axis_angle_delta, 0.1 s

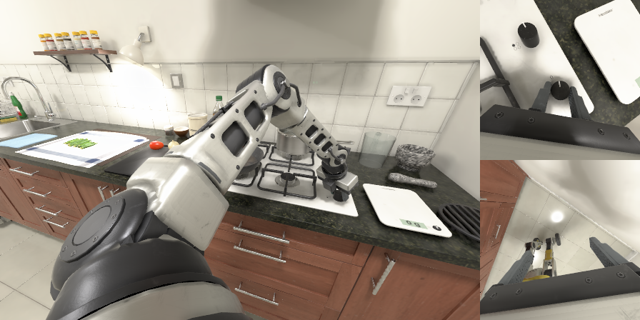R 389 -309 285, 0 0 -100, 0 -100 0, 110. L 623 383 29, 50 2 -86, 7 -100 1, 35. Camera 81 81 424, 40 80 -45, 89 -45 0

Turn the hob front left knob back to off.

right position: 0.0 0.0 0.0
left position: 0.0 0.0 -0.1; rotation: 0.00 0.00 1.00 8.0; gripper: 3.0
